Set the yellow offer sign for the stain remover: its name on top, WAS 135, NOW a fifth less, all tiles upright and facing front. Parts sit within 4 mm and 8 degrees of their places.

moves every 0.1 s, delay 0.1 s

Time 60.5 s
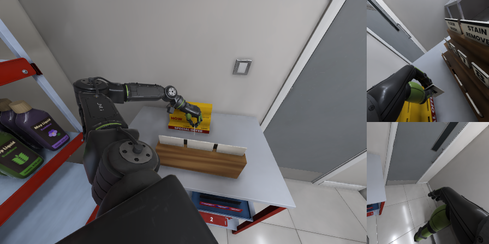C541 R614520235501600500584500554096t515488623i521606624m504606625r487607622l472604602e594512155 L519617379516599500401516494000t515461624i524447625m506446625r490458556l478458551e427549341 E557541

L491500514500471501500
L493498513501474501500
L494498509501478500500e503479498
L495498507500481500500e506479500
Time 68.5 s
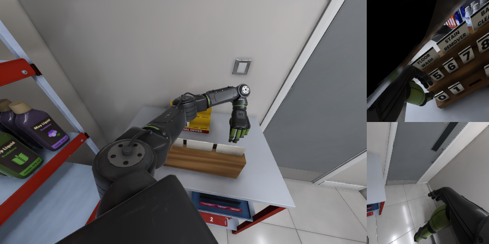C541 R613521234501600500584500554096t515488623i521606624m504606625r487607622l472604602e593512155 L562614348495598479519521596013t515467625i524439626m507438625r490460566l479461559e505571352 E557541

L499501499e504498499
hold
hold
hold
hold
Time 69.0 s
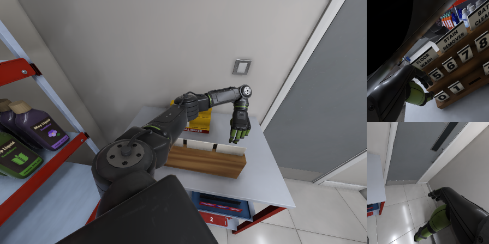C541 R613521234500600500584500554096t515488623i521606624m504606625r487607622l472604602e593512155 L562614348495598479520521596013t515467625i524439626m507438625r490460566l479461559e506570351 E557541

hold
hold
hold
L499500500
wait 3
L499502499
L499506498
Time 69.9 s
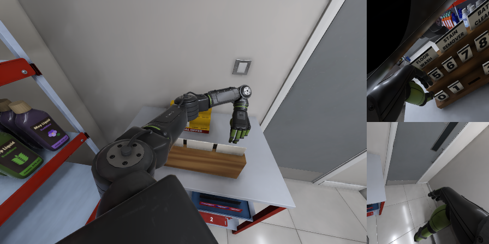C541 R613521234500600500584500554096t515488623i521606624m504606625r487607622l472604602e593512155 L562615348495598479520521596013t515467625i524439626m507438625r490460566l479461559e506570351 E557541

L499512498
L499518498501499500500
L499521498
L498520499
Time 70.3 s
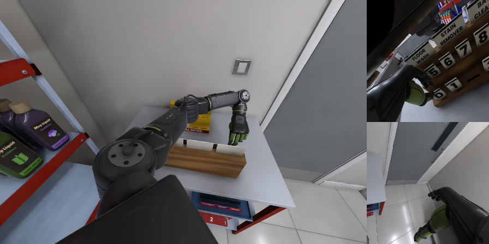C541 R614521234501600500584500554096t515488623i521606624m504606625r487607622l472604602e593512155 L562621348495598480519521596013t515467625i524439626m507438625r490460566l479461559e506573351 E557541

L499516499500500499500
L499512499t500494500i499506500m500505500
L499506499
L499502500t500494500i500506500m500505500
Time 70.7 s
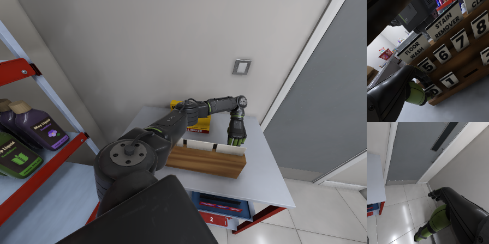C541 R613521234500600500584500554096t515488623i521606624m504606625r487607622l472604602e593512155 L562629347495598480519521596006t516463625i524443626m507442625r490460566l479461559e506576350 E557541

Lt499495500i500506500m500505500
Lt499498500m500505500
Lt500497499i499503499m500501499
Lt501492497i499504498m499502498r500500499
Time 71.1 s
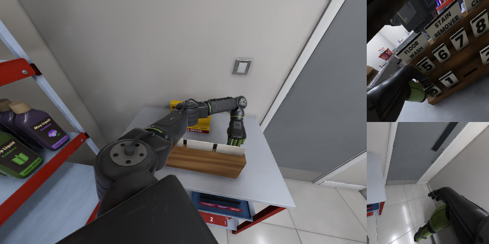C541 R613521234501600500584500554096t515488623i521606624m504606625r487607622l472604602e593512155 L562629348495598480519521596001t515462625i524446627m507446626r490460566l479461559e506576350 E557541

L499499499t501487496i499505498m499503498r500500497l501500497
L499493499t501489496
L499485499i499506498r500500497
L499473499500499500500r500500497l501500498
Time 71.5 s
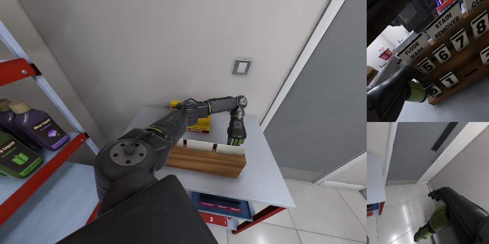C542 R614521234500600500584500554096t515488623i521606624m504606625r487607622l472604602e593512155 L562627347495598480519521596000t515460625i524446626m506445625r490460563l479461557e506576350 E557541

L499464499500497500500l501500498e494484506
L498463499500492500500t501490497r500500497l500500498
L498469499500485500500r500500497l500500498
L498480499500476500500
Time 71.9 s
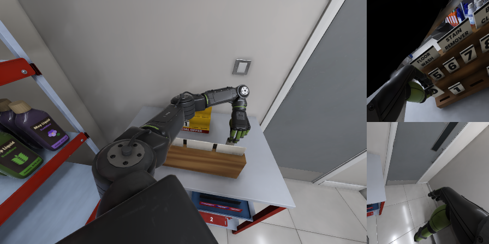C541 R613520234500600500584500554096t515488623i521606624m504606625r487607622l472604602e593512155 L562612348498598480507520598000t515460625i525446626m506445625r491460559l479461554e500570354 E557541

L498490499501468500500r499499498l500499498
L497496500501460500500e445500508
L495499501501455500500e439495506
L491499504501453500500r500499499l500499499
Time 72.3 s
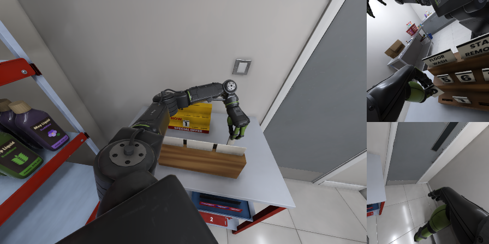C542 R613521234500600500584500554096t515488623i521606624m504606625r487607622l472604602e593512155 L561610348508598484453518586000t515460625i525446626m506445625r490459557l479460552e478569357 E557541

L488499509501452500500
L483499516501452500500
L478500522500452500500r500499499l500499499
L474500527500455500500
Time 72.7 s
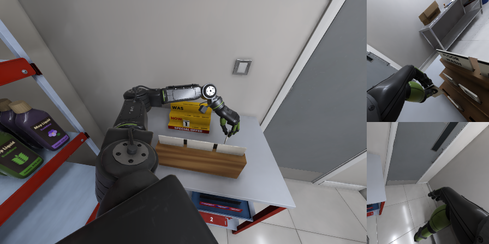C541 R614520234500600500584500554096t515488623i521606624m504606625r487607622l472604602e594512155 L555610356515599494407516534000t515460625i525446626m506445625r490458557l478459551e452563354 E557541

L473499529500457500500
L473499529500458501500
L473498529500459501500
L472498531500458501500
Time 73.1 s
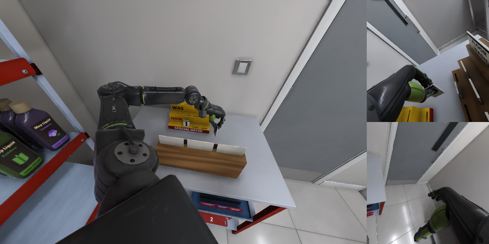C541 R614520234501600500584500554096t515488623i521606624m504606625r487607622l472604602e594512155 L543610369514599504405515473000t515460625i525446626m506445625r490458556l478458551e438557349 E557541

L470499532499455501500
L470499533499454501500
L472498534500455501500
L474499531500459501500
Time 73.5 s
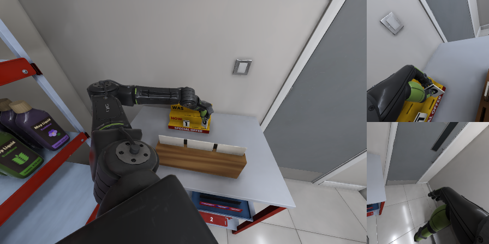C541 R614520234501600500584500554096t515488623i521606624m504606625r487607622l472604602e594512155 L531610384508599510441513420000t515460625i525446626m506445625r490458556l478458551e436555347 E557541

L478502526500466500500
L483506519500474501500
L489511512499482501500
L494515505499490501500t502490497i498506497m500505498r500499500
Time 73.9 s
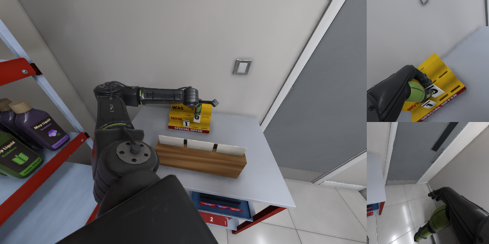C541 R614520234501600500584500554096t515488623i521606624m504606625r487607622l472604602e594512155 L523613393503599511477512403000t515460625i525446626m506445625r490458556l478458551e440558349 E557541

L497514501500496501500
L499510499
L499505499
L499502499
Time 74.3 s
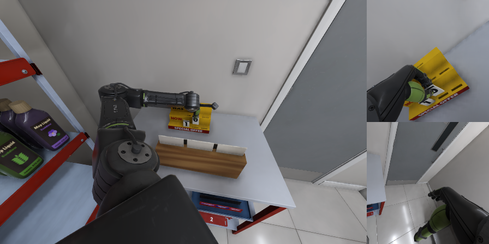C541 R614520234501600500584500554096t515488623i521606624m504606625r487607622l472604602e594512155 L522618394502599511480512403000t515461625i524447625m506445625r490457556l478458551e441559350 E557541

hold
hold
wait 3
L501497498
hold
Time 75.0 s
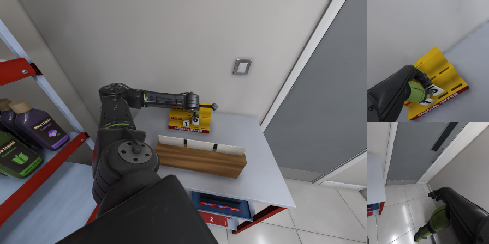C541 R614520234501600500584500554096t515488623i521606624m504606625r487607622l472604602e594512155 L522618394502599511480512403000t515460625i524447625m506445625r490457556l478458551e441559350 E557541

hold
hold
hold
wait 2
L499501499500497501500
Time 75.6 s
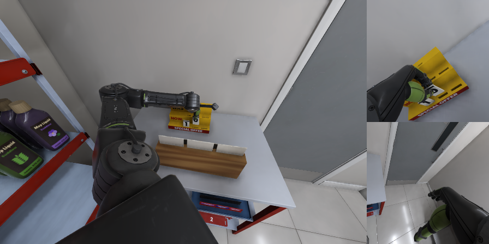C541 R614520234501600500584500554096t515488623i521606624m504606625r487607622l472604602e594512155 L523618394502599511480512403000t515460625i524447625m506445625r490457556l478458551e441559350 E557541

L500504499499495502500
L501507499499495502500
L500508499499496502500
L500509499500498502500
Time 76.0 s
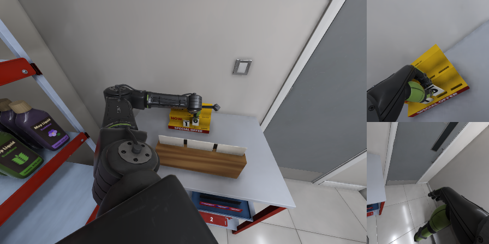C541 R614520234501600500584500554096t515488623i521606624m504606625r487607622l472604602e594512155 L523621394498599510487510401000t515460625i524447625m506445625r490457556l478458551e444561351 E557541

L499508499
L499506499
L499505499
L500504499
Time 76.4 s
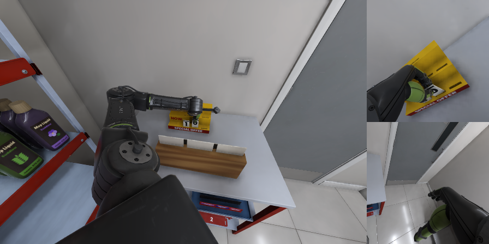C541 R614520234501600500584500554096t515488623i521606624m504606625r487607622l472604602e594512155 L522625394497599510487510401000t515460625i524447625m506445625r490457556l478458551e445562352 E557541

L500503499
L500502499
hold
Li499505499
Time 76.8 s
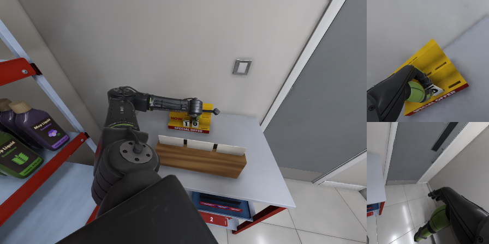C541 R614520234501600500584500554096t515488623i521606624m504606625r487607622l472604602e594512155 L522626394497599510487510401000t515460625i524446625m506445625r490457556l478458551e445563352 E557541

hold
hold
hold
L499503498502500499500
L499506498504500499500t502492498i499504499m500504498
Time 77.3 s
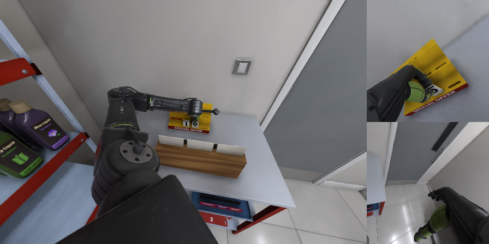C541 R614520234501600500584500554096t515488623i521606624m504606625r487607622l472604602e594512155 L522626394497599511487510401000t515460625i524446626m506445626r490457556l478458551e445563352 E557541

L500506498504500500500t501497499i499501499m500501499
L500503498t500501500i500499500m500499500e503498502
L500501498501500499500t500503500i500497500m500497500
Lt500505500i500495500m500495500
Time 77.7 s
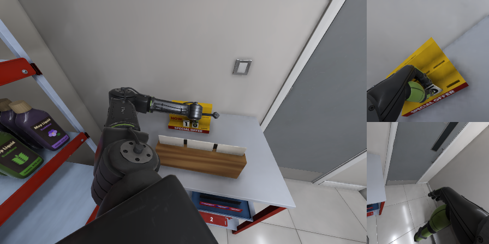C541 R614520234501600500584500554096t515488623i521606624m504606625r487607622l472604602e594512155 L523629394498599515487515402002t515462625i524445626m507444626r490457556l478458551e446562352 E557541

Li500495500r500502503l500502504
Li500497500m500499500r500502506l500501503
Lr500500505l501502505
Lt500500499r500501503
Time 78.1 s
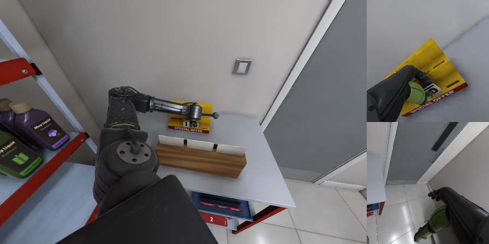C541 R614520234501600500584500554096t515488623i521606624m504606625r487607622l472604602e594512155 L523629394499599515487515402011t515466625i524440626m507440625r490459560l478460554e446562352 E557541

L499498499r500500502l500500502
L499493499r500500502l500500502
L499486499t500502500i499498499m500498500r500500502
L499471498r500500502l500500502
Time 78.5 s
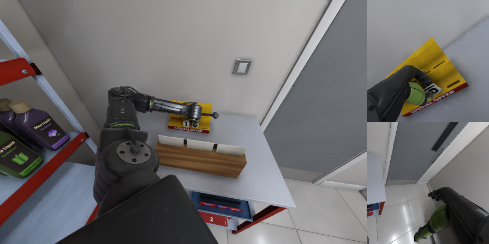C542 R614520234501600500584500554096t515488623i521606624m504606625r487607622l472604602e594512155 L522627394499599515487515402010t515466624i524440626m507441625r490459563l478460557e445562351 E557541

L499457497500503501500l500500502
L499449496500508500500r500500502
L498451493500515500500r500501501
L496461489501524500500
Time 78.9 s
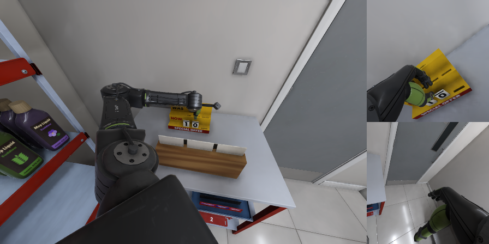C541 R614520234501600500584500554096t515488623i521606624m504606625r487607622l472604602e594512155 L522609393500599515479515403014t515468624i523438625m507439625r490459565l478461559e439557349 E557541

L495472486501532499500
L494485483500537499500l501500500
L493494481500539499500
L494498481500538499500
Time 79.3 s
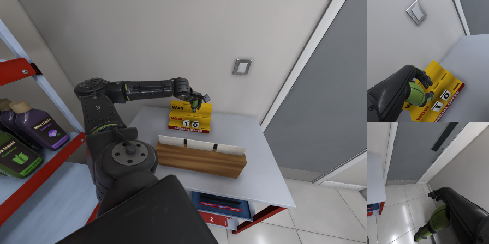C541 R614520234501600500584500554096t515488623i521606624m504606625r487607622l472604602e594512155 L521599387508599514436516425014t515468624i523438625m507439625r490460566l479461559e425550339 E557541

L494499482500534499500
L495499483500531499500
L495500483500531499500e493504494
L494500482500533499500e496514498
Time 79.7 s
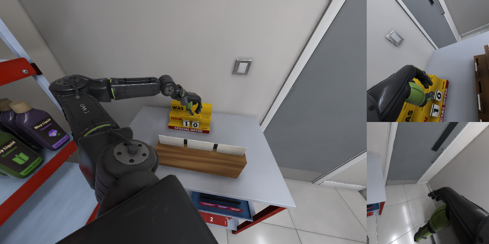C541 R614520234501600500584500554096t515488623i521606624m504606625r487607622l472604602e594512155 L519599380514599509410517459014t515468624i523438625m507439625r490460566l479461559e421547335 E557541

L494499480499535499500
L494499477499539499500
L493499474499545499500
L493500472499549500500
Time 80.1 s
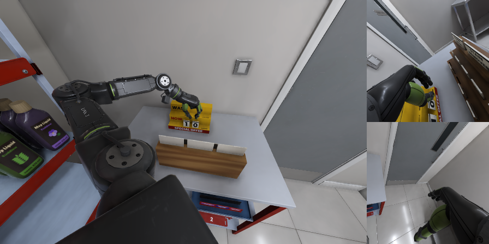C541 R614520234501600500584500554096t515488623i521606624m504606625r487607622l472604602e594512155 L516599371518598498403518517014t515468624i523438625m507439625r490460566l479461559e423553337 E557541

L493500471499550500500
L493499472499550500500
L494499473499550501500
L494500475499548501500
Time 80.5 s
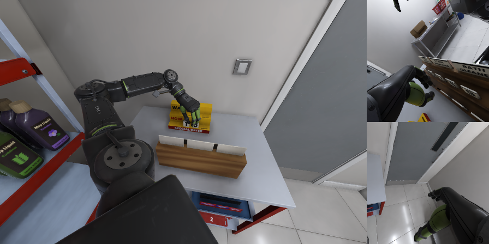C541 R614520234501600500584500554096t515488623i521606624m504606625r487607622l472604602e594512155 L512599359514598485440520577014t515468624i523438625m507439625r490460566l479461559e434555346 E557541

L495500478499546501500
L496500482500541502500
L497500485500535502500e527502513
L497500489500525501500e520500509
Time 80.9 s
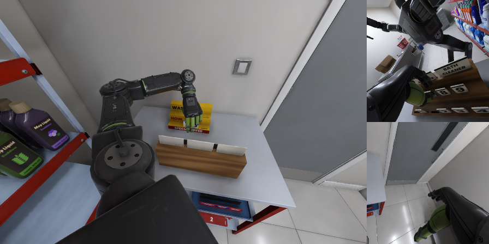C542 R614520234501600500584500554096t515488623i521606624m504606625r487607622l472604602e594512155 L510599351503598479492521598014t515468624i523438625m507439625r490460566l479461559e445557351 E557541

L498501493500516501500e512499506
L499502496500508501500
hold
L499501498500501500500
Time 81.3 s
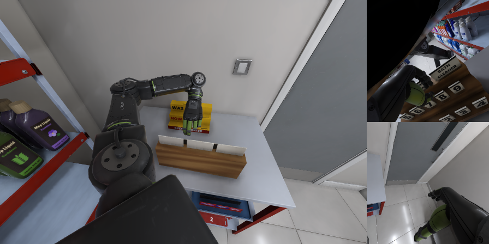C541 R614520234501600500584500554096t515488623i521606624m504606625r487607622l472604602e594512155 L509600348496598479519521596014t515468624i523438625m507439625r490460566l479461559e451557354 E557541

hold
hold
hold
hold
hold
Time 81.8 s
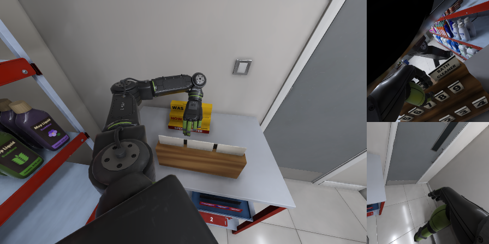C541 R614521234501600500584500554096t515488623i521606624m504606625r487607622l472604602e594512155 L509600348496598479520521596014t515468624i523438625m507439625r490460566l479461559e451557354 E557541

hold
hold
L499500499
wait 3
L500501498
L500505498
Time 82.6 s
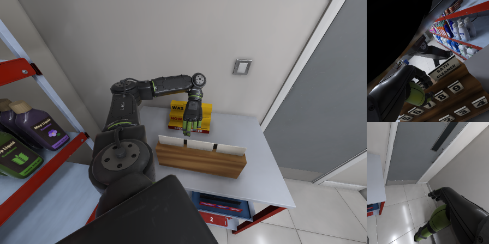C541 R614521234501600500584500554096t515488623i521606624m504606625r487607622l472604602e594512155 L509601348496598479519521596014t515468624i523438625m507439625r490460566l479461559e451557354 E557541

L500513497501500501500
L500519496
L500521497
L499519498
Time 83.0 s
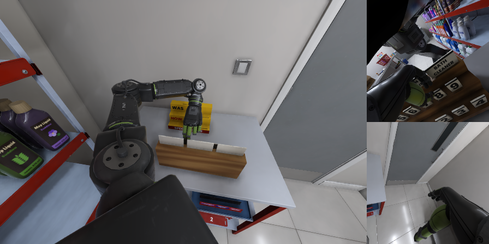C541 R614521234501600500584500554096t515488623i521606624m504606625r487607622l472604602e594512155 L509609347495598480519521596014t515468624i523438625m507439625r490460566l479461559e451559354 E557541

L499516499
L500512499t500496500i500504500m500506500
L500507499
Lt500496500i500504500m500506499
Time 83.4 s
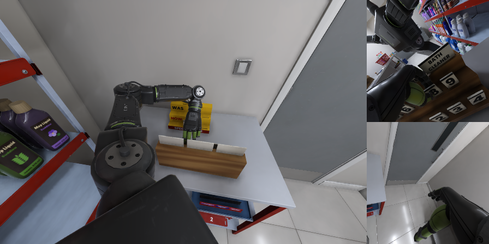C541 R614521234501600500584500554096t515488623i521606624m504606625r487607622l472604602e594512155 L509615347495598480519521596008t515465624i523441625m507443626r490460566l479461559e451560354 E557541

Lt500496500i500504500m500506499
L500499498t500496500i500504500
Lt499500500i500504500m499500500
Li500505500
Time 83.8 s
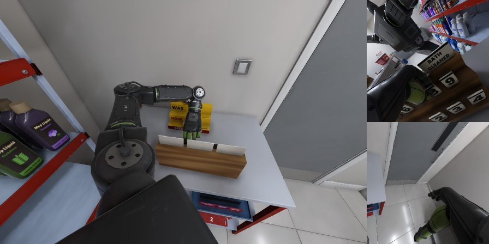C541 R614521234501600500584500554096t515488623i521606624m504606625r487607622l472604602e594512155 L509615347495598480519521596002t516463625i523445625m507447626r490460566l479461559e451560354 E557541

L500498499t500497499i500500499m499502499
L499494499t501491498i500501499m500505499r500500499l500500499
L499489499t501489497i499502499m500505498r500500497l500500497
L499482499i499503499
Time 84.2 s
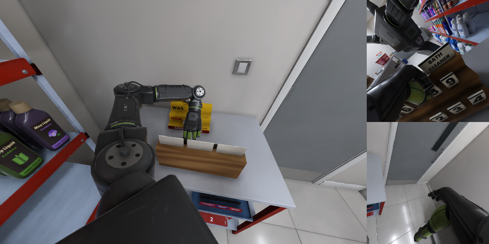C542 R614521234501600500584500554096t515488623i521606624m504606625r487607622l472604602e594512155 L509613347495598480519521596001t515462624i524446625m506447626r490460565l479461559e451560354 E557541

L500477499500499500500i499504498m500505497r500500497l501500497
L500480500500496500500r500500497
L501486502500491500500l501499498
L503492505500482500500r500500497l500500498
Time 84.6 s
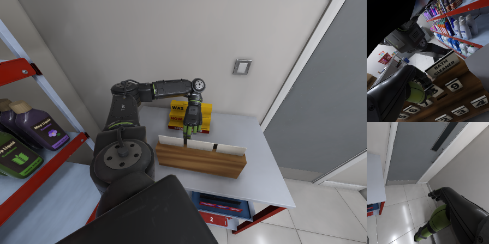C541 R614521234501600500584500554096t515488623i521606624m504606625r487607622l472604602e594512155 L509605347496598480515521597000t516462624i523446625m507447625r491460561l479460555e450558354 E557541

L505497508501474500500
L507499513501465500500r500499497l500500498
L509499516501457500500
L512499520501453500500
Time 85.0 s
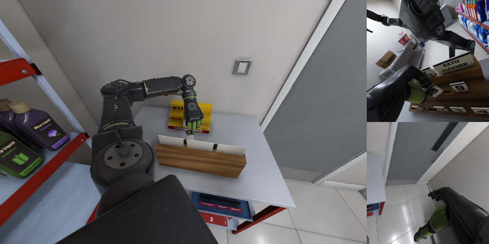C542 R614521234501600500584500554096t515488623i521606624m504606625r487607622l472604602e594512155 L512604352504598481472520594000t516462624i523446625m507447625r491460558l479460553e443557351 E557541

L514499523502451500500t501491497r499499499l500499499
L516498525502450500500
L516498525501450500500e477496485
L516499524501453501500m499505498r500499499l500499499e482498487
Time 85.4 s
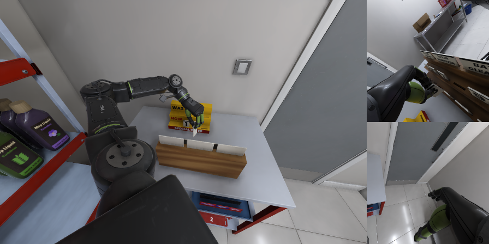C541 R614520234501600500584500554096t515488623i521606624m504606625r487607622l472604602e594512155 L520604365515599491411517543000t516461624i524446625m507447625r490459557l479459552e430554343 E557541

L516499523501455501500e488498491
L514498521501460501500
L513498518501465500500
L512499516501467501500
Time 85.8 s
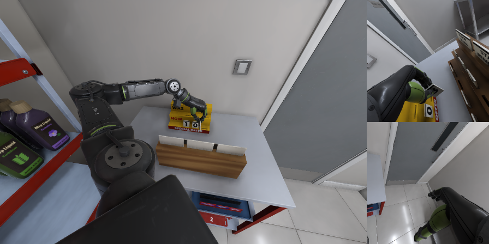C541 R614521234501600500584500554096t515488623i521606624m504606625r487607622l472604602e594512155 L526605375515599501402515485000t516461624i524446625m506447625r490458556l478458551e427553341 E557541

L512499515501468501500
L512499515501468501500
L512498515501468500500
L512498516500464500500
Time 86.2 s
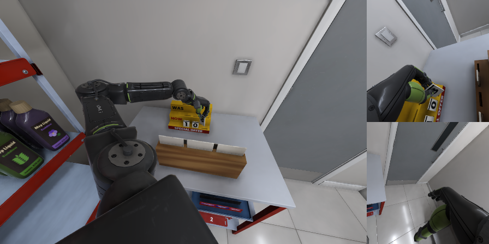C541 R614521234501600500584500554096t515488623i521606624m504606625r487607622l472604602e594512155 L531605382511599508420514442000t516461624i524446625m506448625r490458556l478458551e432554344 E557541

L512499518500459501500
L512501517500459501500
L510507513500464500500
L507515508500472500500
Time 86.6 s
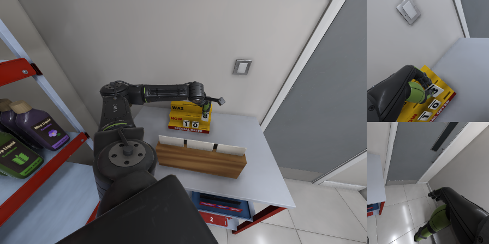C541 R614521234501600500584500554096t515488623i521606624m504606625r487607622l472604602e594512155 L536606390505599512464513408000t516461624i524446625m506448625r490458556l478458551e447559352 E557541

L503521504500482501500
L501522501500491501500
L500519500
L499514499500499500500
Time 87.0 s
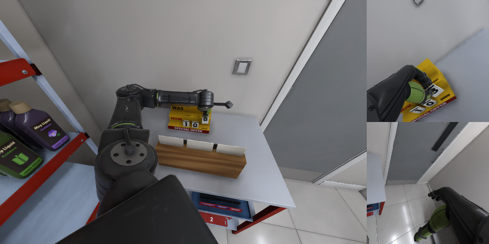C542 R614521234501600500584500554096t515488623i521606624m504606625r487607622l472604602e594512155 L537615391502599512481512403000t516461624i524446625m506448625r490458556l478458551e453562354 E557541

L499507499
L500502499
hold
hold
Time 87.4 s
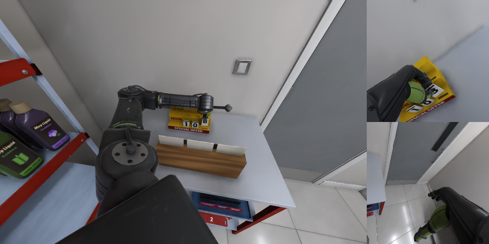C541 R614521234501600500584500554096t515488623i521606624m504606625r487607622l472604602e594512155 L537618391502599512481512403000t516461624i524446625m506448625r490458556l478458551e453563355 E557541

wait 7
Li499503499r500499500
hold
hold
L500500499499503501500
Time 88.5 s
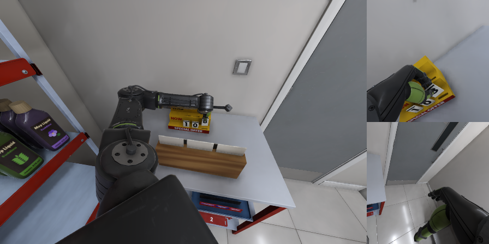C541 R614521234501600500584500554096t515488623i521606624m504606625r487607622l472604602e594512155 L537618391502599512481512403000t516461624i523445625m506448625r490457556l478458551e453563355 E557541

L500503499499505502500
L500506499499506502500
L500509498499505501500e498497500
L499509498499503500500
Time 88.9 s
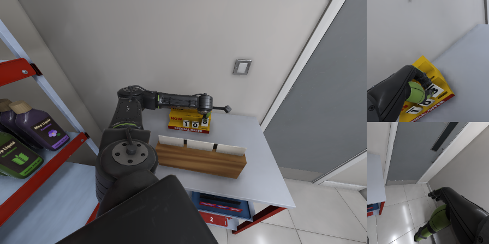C541 R614521234501600500584500554096t515488623i521606624m504606625r487607622l472604602e594512155 L537620391500599510474510404000t516461624i523445625m506448625r490457556l478458551e453563354 E557541

L500507499
L500506499
L500505499
L499504499
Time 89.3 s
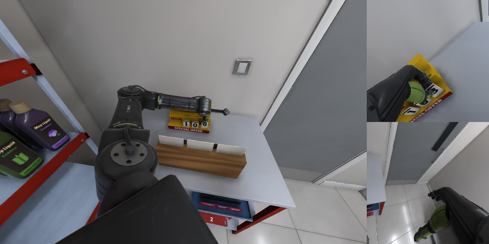C541 R614521234501600500584500554096t515488623i521606624m504606625r487607622l472604602e594512155 L537624391501600509472509404000t516461624i523445625m506448625r490457556l478458551e453563354 E557541

L499503499
L500502499
hold
hold
